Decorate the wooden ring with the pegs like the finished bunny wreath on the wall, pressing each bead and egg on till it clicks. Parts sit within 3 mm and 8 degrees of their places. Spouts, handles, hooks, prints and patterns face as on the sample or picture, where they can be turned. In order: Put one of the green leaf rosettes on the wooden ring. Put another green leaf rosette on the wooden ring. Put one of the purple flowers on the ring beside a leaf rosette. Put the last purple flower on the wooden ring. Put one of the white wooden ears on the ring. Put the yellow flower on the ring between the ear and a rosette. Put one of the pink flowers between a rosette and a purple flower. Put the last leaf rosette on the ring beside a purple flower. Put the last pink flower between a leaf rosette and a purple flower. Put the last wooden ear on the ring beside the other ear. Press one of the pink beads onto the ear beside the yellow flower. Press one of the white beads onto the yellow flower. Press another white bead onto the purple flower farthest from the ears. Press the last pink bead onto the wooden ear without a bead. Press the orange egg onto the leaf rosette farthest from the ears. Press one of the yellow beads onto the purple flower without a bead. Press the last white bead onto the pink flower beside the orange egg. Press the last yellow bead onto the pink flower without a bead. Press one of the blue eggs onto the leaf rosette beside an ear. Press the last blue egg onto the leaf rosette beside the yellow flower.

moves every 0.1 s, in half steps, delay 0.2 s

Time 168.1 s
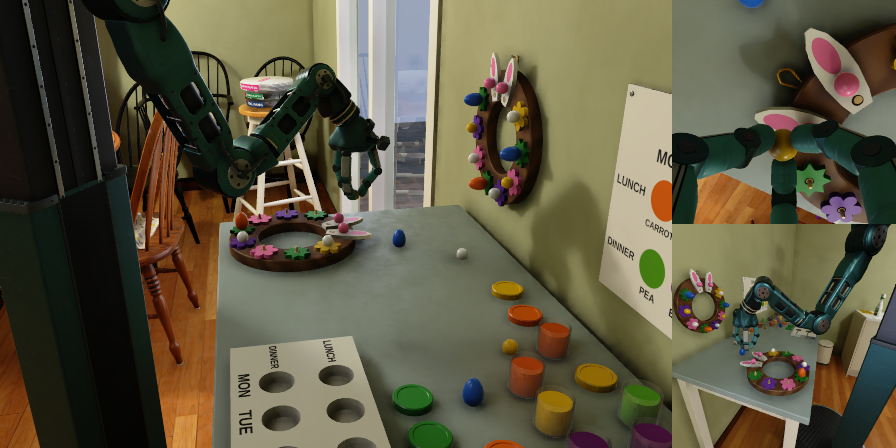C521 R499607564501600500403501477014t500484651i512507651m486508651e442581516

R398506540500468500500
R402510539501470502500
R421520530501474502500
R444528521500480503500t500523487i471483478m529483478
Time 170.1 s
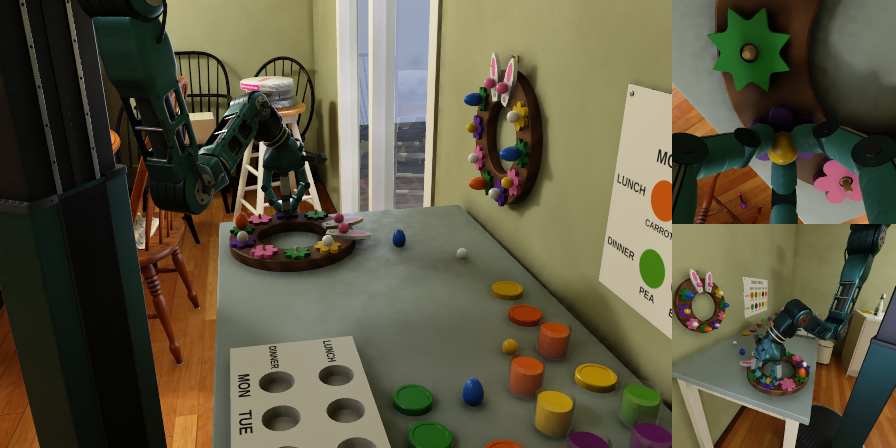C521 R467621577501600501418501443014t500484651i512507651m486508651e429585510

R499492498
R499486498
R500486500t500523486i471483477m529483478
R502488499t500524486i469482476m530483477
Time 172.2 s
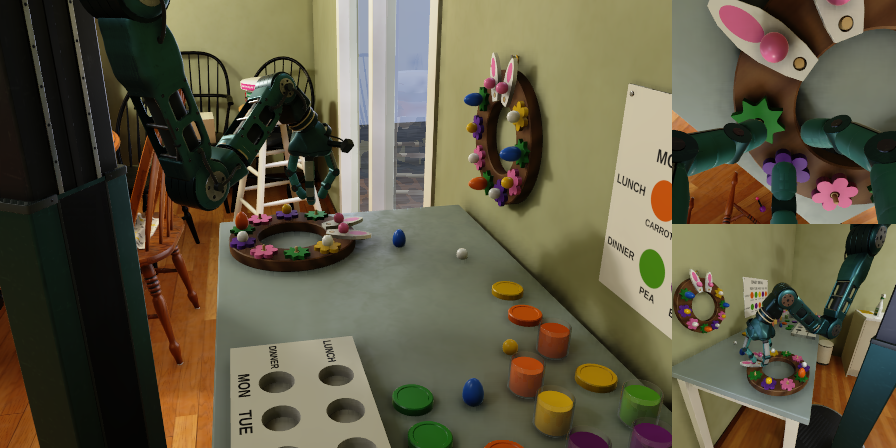C521 R487611566499600501410500457030t500477652i520511652m480512652e437584512

R600500444499524498500
R602500443499524498500
R604500442499524498500
R604500442500524497500
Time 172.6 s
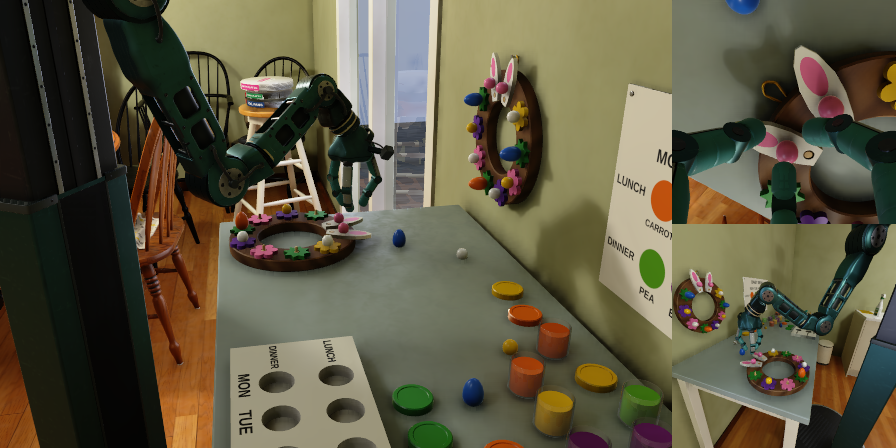C521 R511611553500600500403500475031t500476652i521512652m480512653e446581512

R602500443500524497500
R601500442500524500500
R599502443500524500500
R600508444499524498500
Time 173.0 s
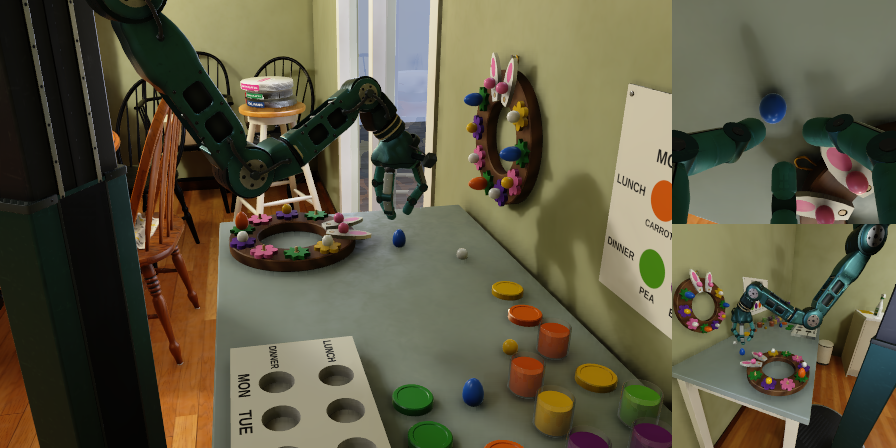C521 R530611542499600500400499490031t500476652i521512652m480512653e459577511

R596520448499522498500
R574534459500520497500
R547542473500516497500
R521532488
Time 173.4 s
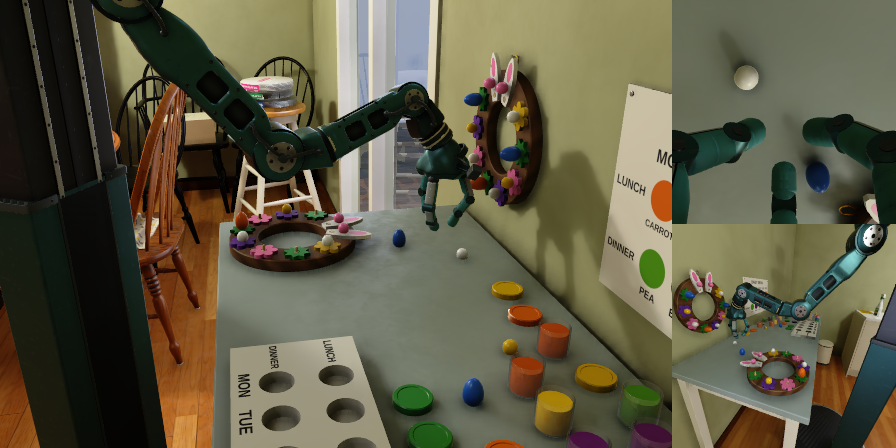C521 R549615531499600500400499507031t500476652i521512652m480512653e471569510

hold
hold
hold
R518510504500502500500
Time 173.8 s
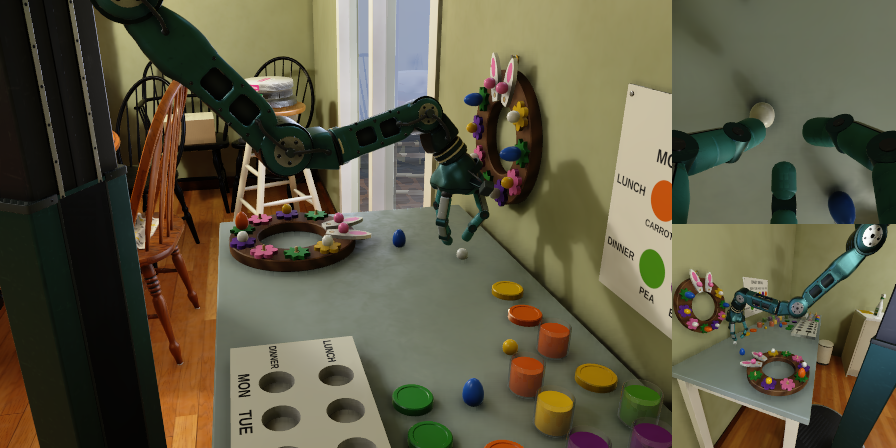C521 R552619530500600500400500510031t500476652i521512652m480512653e473568509

R534522505
R530532503
R514536502
R503532500
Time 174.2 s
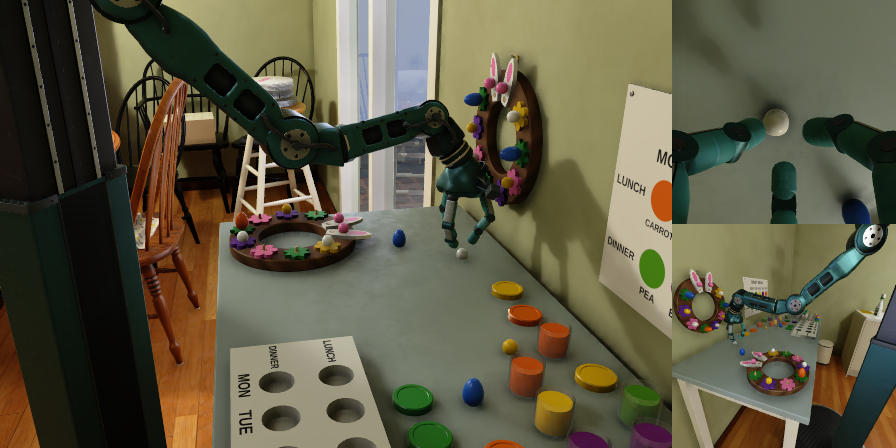C521 R557623530500600500401500511031t500476652i521512652m480512653e477564510

R500522500
hold
hold
R500500500
